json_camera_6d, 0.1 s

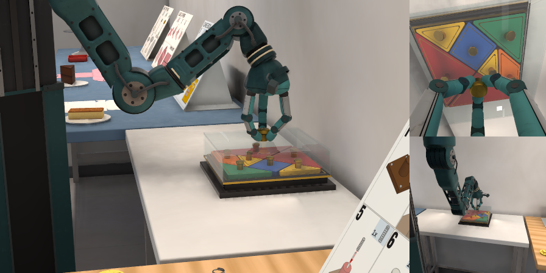R 128 -6 1475, -3 97 25, -88 -15 45, 12, tips 0 -13 151, 13 7 151, -13 8 152. Base. Camera 439, -2 -97 -23
{"arm": {"position": [0.128, -0.006, 1.475], "rotation": [-0.469, 0.211, -0.858, -0.883, -0.146, 0.446], "gripper": 0.012, "thumb": [0.000, -0.013, 0.151], "index": [0.013, 0.007, 0.151], "middle": [-0.013, 0.008, 0.152]}, "base": [0.000, 0.000, 0.000]}

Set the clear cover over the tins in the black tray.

{"arm": {"position": [0.129, 0.003, 1.477], "rotation": [-0.469, 0.212, -0.857, -0.883, -0.145, 0.447], "gripper": 0.000, "thumb": [0.000, 0.002, 0.143], "index": [-0.006, -0.004, 0.139], "middle": [0.007, -0.004, 0.138]}, "base": [0.000, 0.000, 0.000]}
